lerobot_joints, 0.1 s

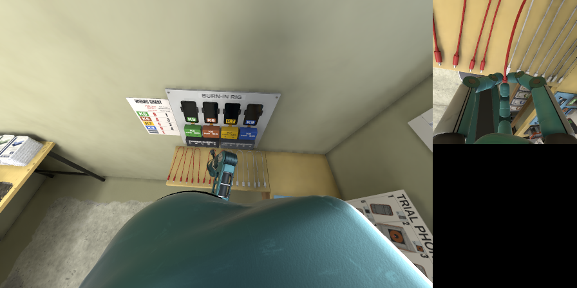R joints 43 1 109 29 -104 99, 325 -199 84, -9 -19 -98, -69 -69 20, 10, tips 0 -12 152, 11 6 151, -12 7 150. Torso joints 774. Base. Head -30 57. Camera 91 -34 855, 47 -27 -84, -49 -87 0
{"j1.pos": 43.2, "j2.pos": 0.9, "j3.pos": 109.1, "j4.pos": 29.2, "j5.pos": -103.7, "j6.pos": 98.6, "grip.pos": 6, "thumb_x.pos": 0.0, "thumb_y.pos": -12.4, "thumb_z.pos": 151.6, "index_x.pos": 11.2, "index_y.pos": 6.5, "index_z.pos": 151.4, "middle_x.pos": -12.0, "middle_y.pos": 7.0, "middle_z.pos": 150.5, "t1.pos": 773.6, "forward.pos": 0.0, "left.pos": 0.0, "turn_left.pos": 0.0, "pan.pos": -29.6, "tilt.pos": 57.3}

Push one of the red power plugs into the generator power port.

{"j1.pos": 38.7, "j2.pos": 0.2, "j3.pos": 114.1, "j4.pos": 23.0, "j5.pos": -107.5, "j6.pos": 85.0, "grip.pos": 0, "thumb_x.pos": 0.0, "thumb_y.pos": -3.6, "thumb_z.pos": 147.5, "index_x.pos": -0.5, "index_y.pos": -1.4, "index_z.pos": 143.8, "middle_x.pos": -5.2, "middle_y.pos": 3.0, "middle_z.pos": 146.6, "t1.pos": 773.6, "forward.pos": 0.2, "left.pos": 0.0, "turn_left.pos": 0.0, "pan.pos": -29.5, "tilt.pos": 57.3}
